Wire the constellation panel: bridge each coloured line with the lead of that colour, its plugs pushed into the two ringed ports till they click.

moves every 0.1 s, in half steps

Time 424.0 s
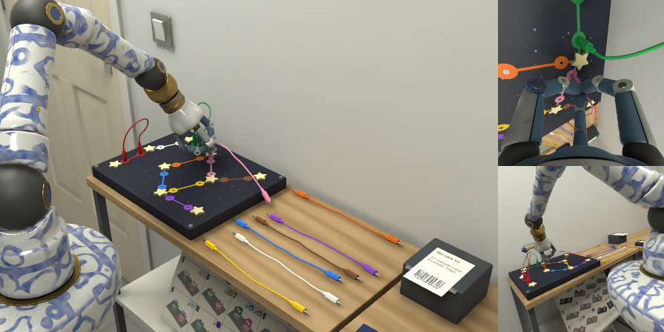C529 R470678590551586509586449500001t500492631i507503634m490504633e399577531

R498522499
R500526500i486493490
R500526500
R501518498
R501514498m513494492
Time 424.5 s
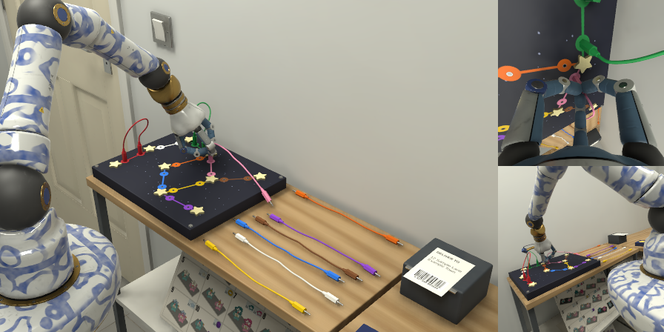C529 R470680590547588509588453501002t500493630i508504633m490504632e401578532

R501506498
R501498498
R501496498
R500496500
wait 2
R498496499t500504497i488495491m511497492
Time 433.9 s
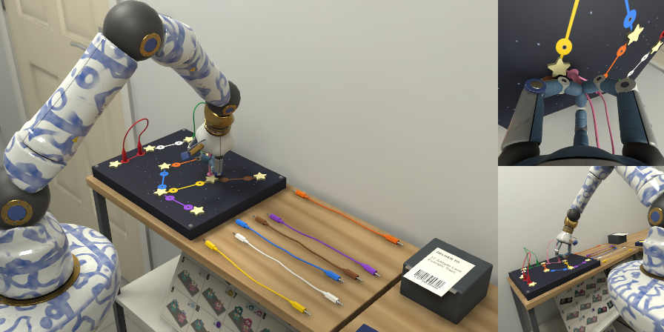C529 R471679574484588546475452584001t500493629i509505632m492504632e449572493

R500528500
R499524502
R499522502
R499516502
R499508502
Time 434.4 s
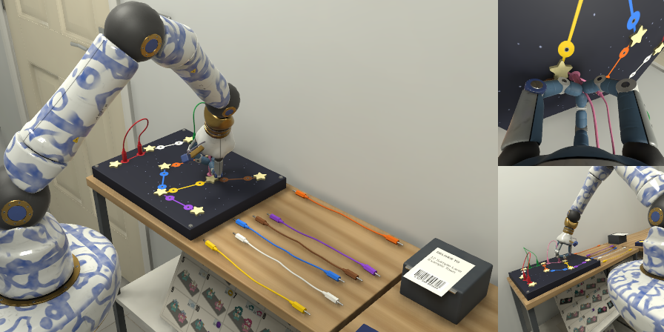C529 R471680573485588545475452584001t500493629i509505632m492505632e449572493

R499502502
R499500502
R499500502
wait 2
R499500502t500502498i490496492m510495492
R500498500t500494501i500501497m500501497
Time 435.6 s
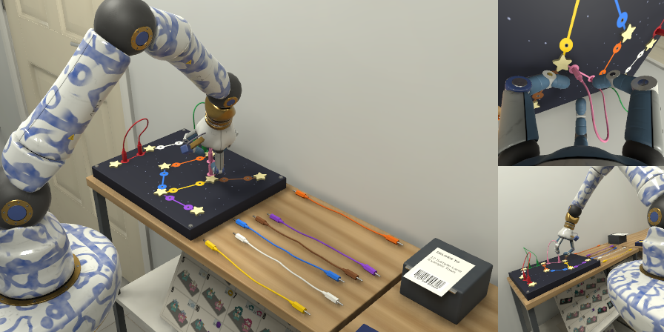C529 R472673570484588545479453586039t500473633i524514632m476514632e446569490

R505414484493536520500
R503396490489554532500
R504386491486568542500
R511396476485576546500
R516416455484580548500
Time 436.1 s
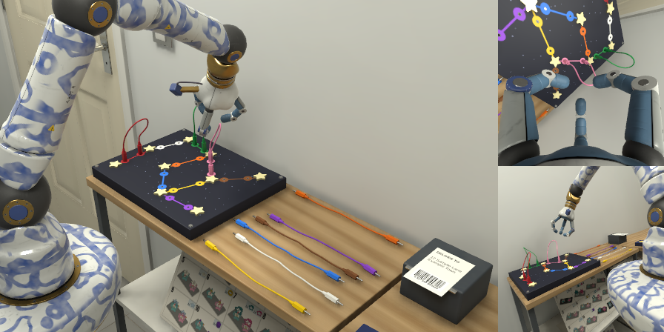C529 R474646565481587546544466583039t500473633i524514632m476514632e433559486

R529446424482584551500
R538474399481584553500
R543500385481584553500
R541522384479584552500
R538550396476582552500
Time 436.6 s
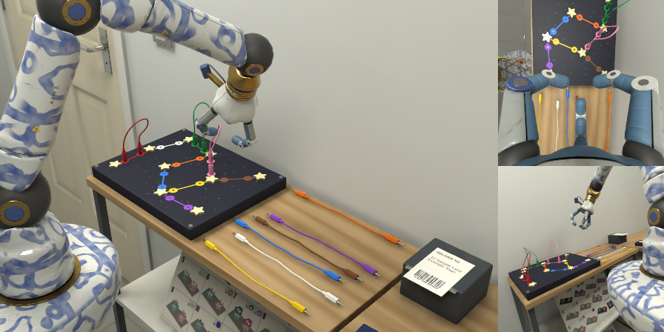C529 R483643537477585548596512525039t500473633i524514632m476514632e429556479

R531576411476580552500
R528600426476582552500
R523614435475580551500
R521616438475576551500
R520612443475572547500
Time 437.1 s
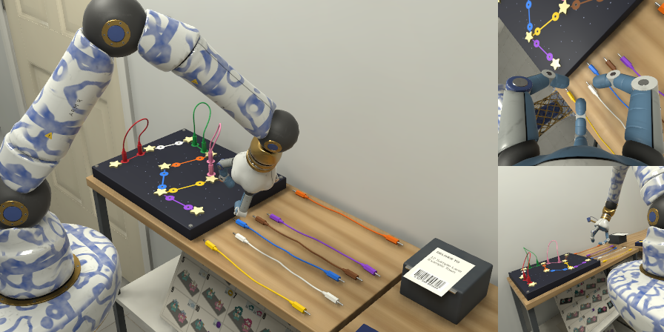C529 R489671518471582549570553452039t500473633i524514632m476514632e445565478

R516596452480558537500
R512578464485542526500
R508552476489526514500
R504528488495512506500
R501512496
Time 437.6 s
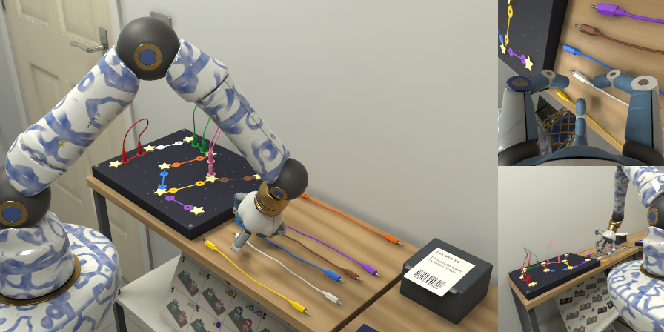C529 R491687511470581550542558430039t500473633i524514632m476514632e456575479

hold
R500500500498500499500
R500498500
hold
hold
hold
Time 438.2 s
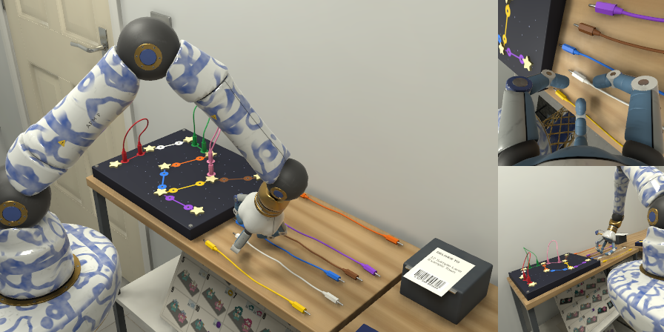C529 R492687511471582549542557430039t500473633i524514632m476514632e456575479

R497504508t500507500i496498500m504498500
R495508514
R492510514i496498500m504498500
R494512511t500503500i496498500m504498500
R497518508t500502500i496498500m504498500
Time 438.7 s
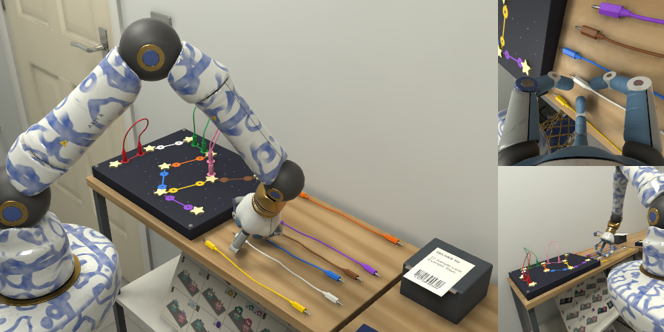C529 R490689514471582549542557430028t500479633i520511632m480511632e457575480

R496520505t500502500i496498500m504498500
R498514503t500503500i496498500m504498500
R499508502t500503500i496497500m504498500
R500504500t500504500i496497500m504498500
R500504500t500504500i496498500m504498500
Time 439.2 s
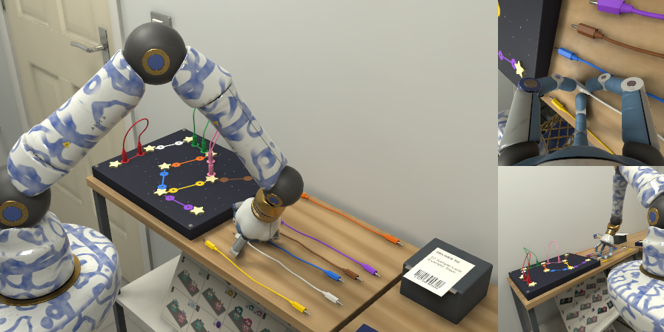C529 R490692514471582549542557430015t500484633i514507633m486508632e458577480

Rt500504500i496498500m504498500
R500502500t500504500i496498500m504498500
Rt500504500i496498500m504498500
R500500500t500505500i495498500m504498500
R500494500t500500499i498500499m501500499
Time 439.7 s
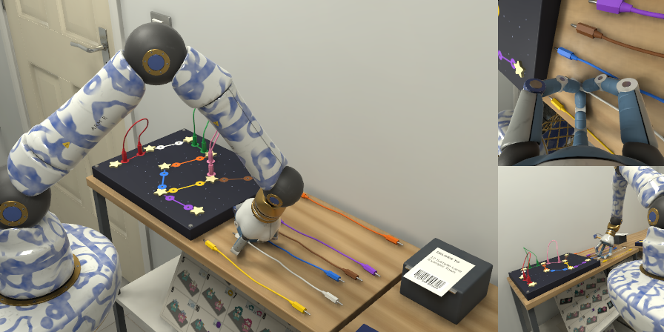C529 R490692514471582549542557430007t500490633i511505634m489505634e459577480

R500488500t500502498i494497495m505498496
R499478502t500504496i491495492m509496493
R499470502t500507495i489494491m511495491
R500468500t500506496i490495492
R500470500
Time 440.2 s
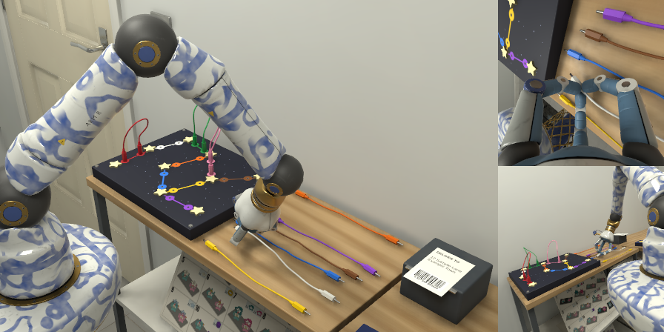C529 R490686515471582549542557430005t500491630i510505633m489506633e455574480

R500472500i489495492m511494492
R498478499t500504498m511494491
hold
hold
hold
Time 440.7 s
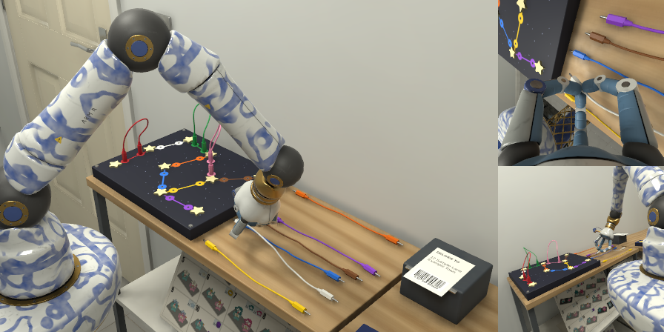C529 R490682514471582549542557430004t500492630i509505633m489506633e453572480

hold
R494488508501498496500
R485476516498494489500t500503500i489495491m512494491
R474456528496492479500
R463440540491490471500
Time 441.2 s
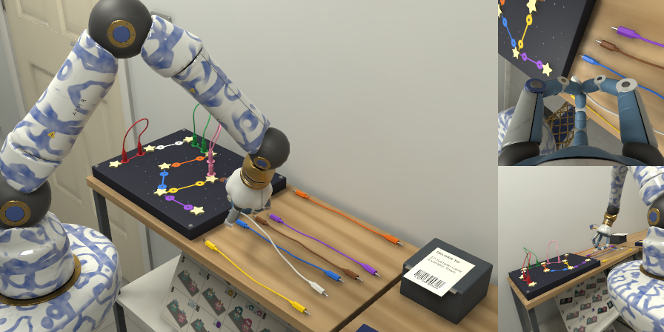C529 R487676519478586546551550431004t500492630i510505633m489506633e446566481

R453426550491488466500
R448422556487484463500t500505497i489494491
R445430561486484462500t500505497i489495492m511495492
R439444565485484464500
R435462571483482465500
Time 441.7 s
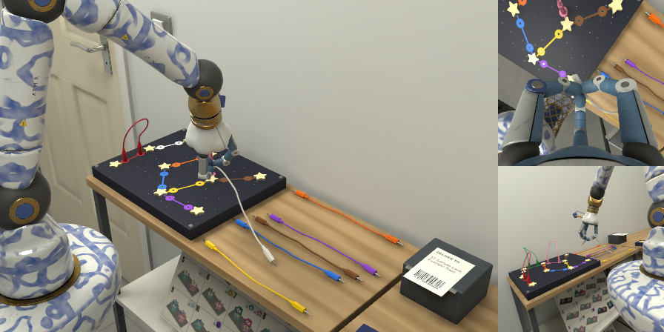C529 R473659535504594533573520435002t500493630i509504632m490504632e417552480

R431480576482482467500
R428490581481482466500
R428494581481484466500
R425494581478484466500
R428496584477484468500
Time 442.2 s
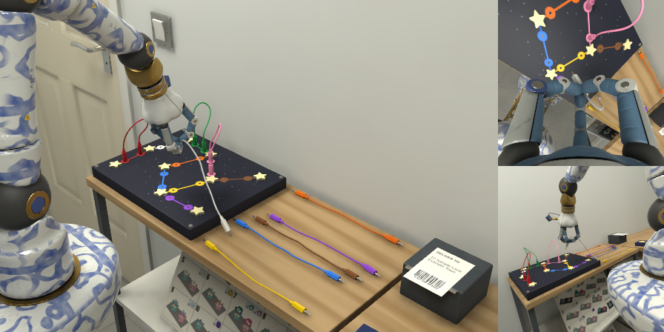C529 R454656556529594517584484448002t500493630i509504632m491504632e406551484

R437500585477486471500
R449504589479486472500
R467510595481488476500
R483518597483490480500
R496526599483492482500
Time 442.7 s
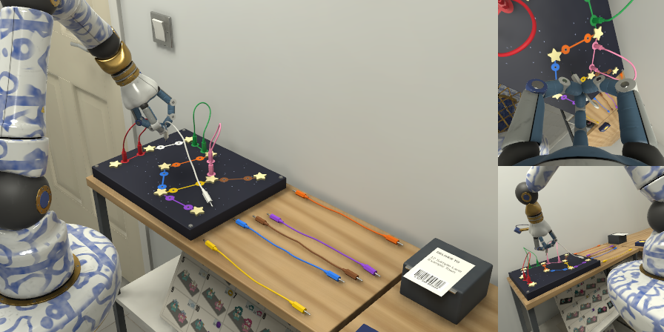C529 R445658581548588504582457463001t500493630i509504632m491504632e405559508

R504528602485492484500
R505528604484490485500
R508528600485492486500
R507530595487494488500
R507530585490494490500
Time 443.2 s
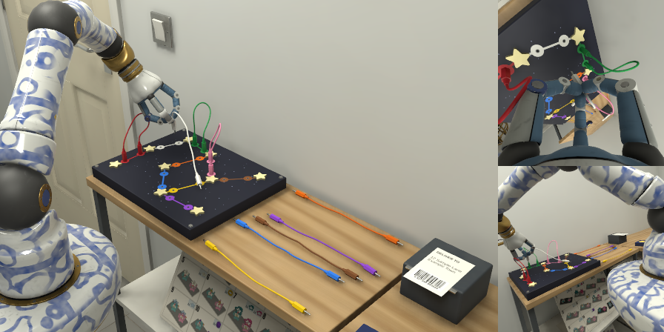C529 R446666608558581494578442476001t500493630i509504632m491504632e404581534

R507530565495494494500
R506530542
R504526521
R504520508
R502510501
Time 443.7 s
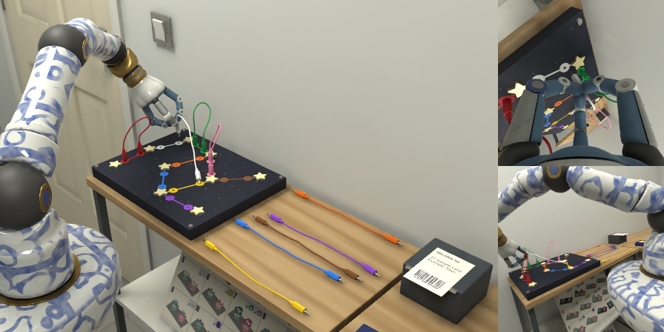C529 R447672616560580494577440478001t500493630i509504632m491504632e404595543

hold
hold
hold
hold
hold
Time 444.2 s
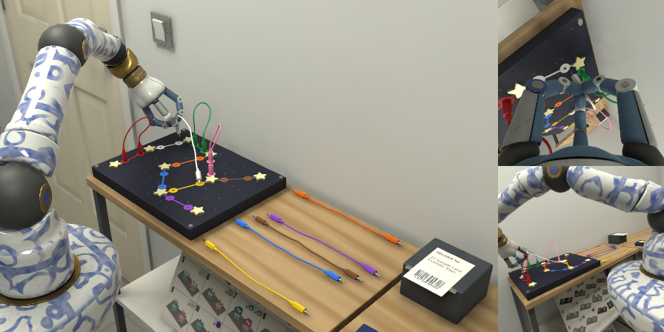C529 R447672616560580495577440478001t500493630i509504632m491504632e404595543

hold
hold
hold
hold
hold
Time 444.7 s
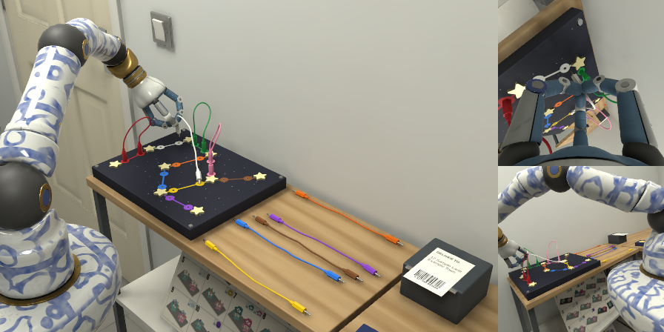C529 R447672616560580495577440478001t500493630i509504632m491504632e404595543

hold
hold
hold
hold
hold
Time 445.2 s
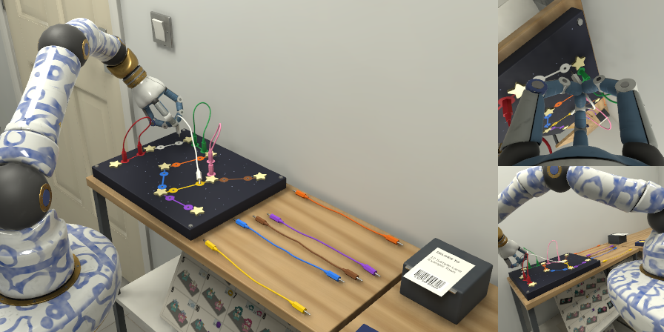C529 R447672616560580495577440478001t500493630i509504632m491504632e404595543

R503504500494500508500
R504508498489500514500
R504508498490500513500
R501506498494500508500
R501506498
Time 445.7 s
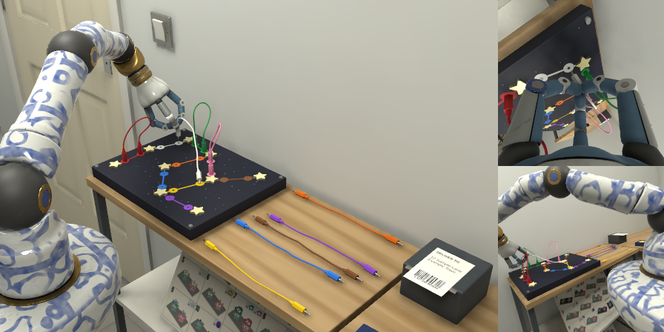C529 R448674616553584489582446482001t500493630i509504632m491504632e407599544

R500510500
R500512500
R500510500
R500508500
R500508500
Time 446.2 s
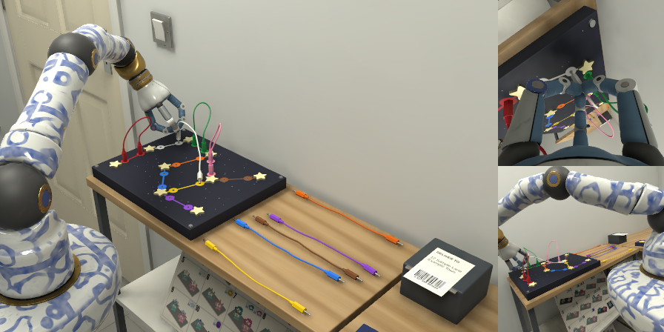C529 R448677616553584489582446482001t500494630i509504632m491504632e407600545

hold
hold
hold
R500506500501500506500
R500512500503500510500
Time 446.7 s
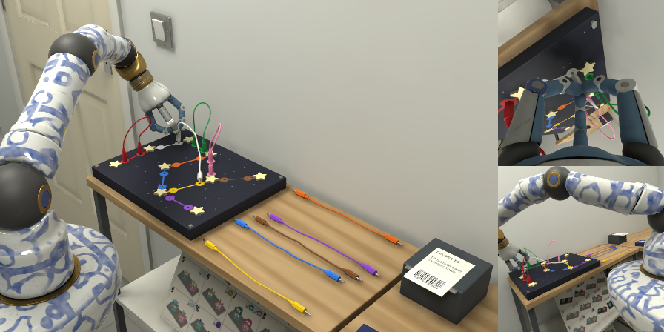C529 R448678616551585490583448481001t500494630i509504632m491504632e408600545

R501516498502500511500
R500516500500500510500
R500520500
R501524498500500503500
R501522498
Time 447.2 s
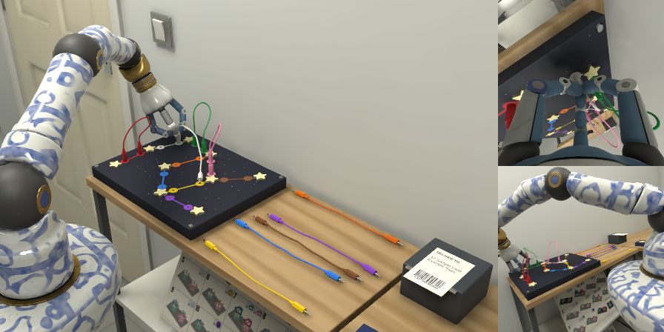C529 R447680616547588491586453481002t500494629i509505632m490505632e410601545

R503524500
R503522500
R503518500
R503510500
R503502500
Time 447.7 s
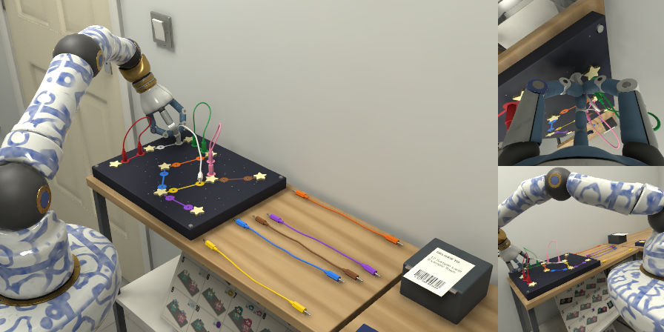C529 R447680616546588491586453481002t500495629i509505631m490505631e410601545

R503500500
R503500500
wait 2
R501500498t500502499i491495493m509496493
R501498498t500493502i500501498m500501498
R498494499t500482504i511507500m489507500
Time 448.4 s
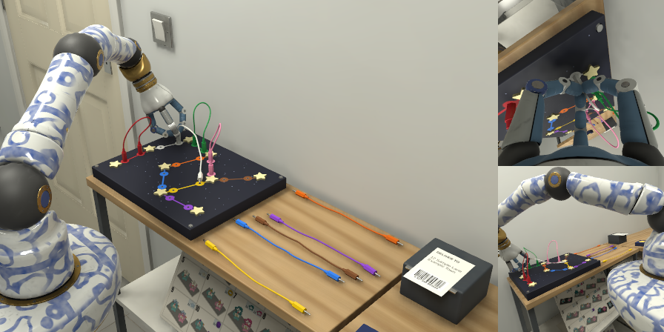C529 R447680616546588490586453481002t500493629i509504632m491504632e410600544

R493486502t500479504i515510501m486510501
R485474504500498500500t500485502i515509502m486509502
R478460503496494502500i508505501m492505501
R474444505488482503500t500498499m497502500
R472430507476468505500
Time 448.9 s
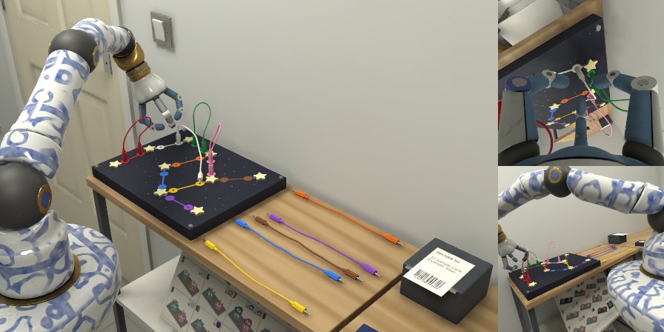C529 R443671617546588490588453488039t500472633i524514633m476514633e408598544

R473420503463448510500
R480418497452434514500
R498430479447426518500
R515450459446422519500
R536470435445420524500e541446468
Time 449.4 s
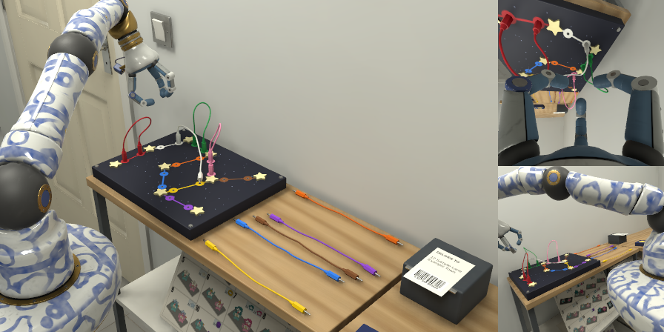C529 R440653613543588479578475557040t500472632i524514633m476514632e408599544

R550488420445420527500
R557498413446420529500
R558504411447422531500
R554518418448422533500
R548536426448422536500
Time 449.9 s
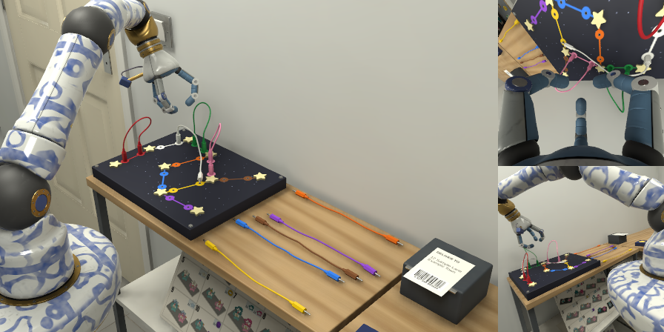C529 R454653590540586467517529594040t500472632i524514633m476514632e421584532

R538558439450426537500
R529574447453432537500
R520576460462444531500
R514564471472458524500
R507544480484474515500
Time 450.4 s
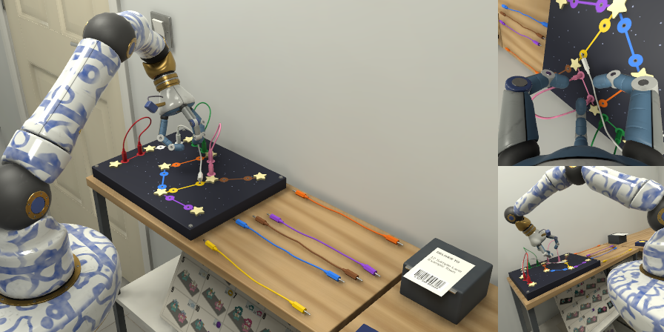C529 R461670577536582456455557569040t500472632i524514633m476514632e430587530

R506526489492488507500e516512499
R502510497498496503500
hold
hold
hold
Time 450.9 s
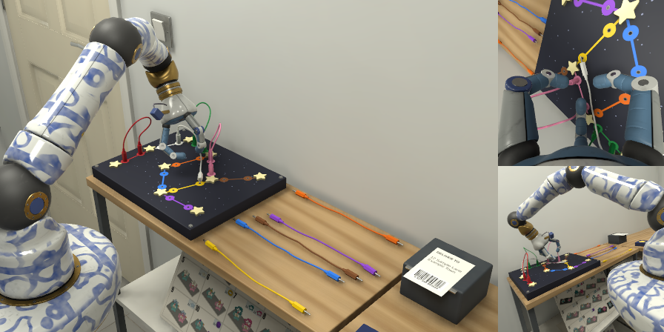C529 R462674575536582455449557564040t500472632i524514633m476514632e433589530

R501500496504492505500t500502500i499499500m501499500
R502498494505482514500t500504499i496498498m503498498
R504496488508466526500t500504500i498499500m502499500
R508498483512450534500t500501500i498499499m502499499
R508500479517438538500t500503499i495497498m505497498
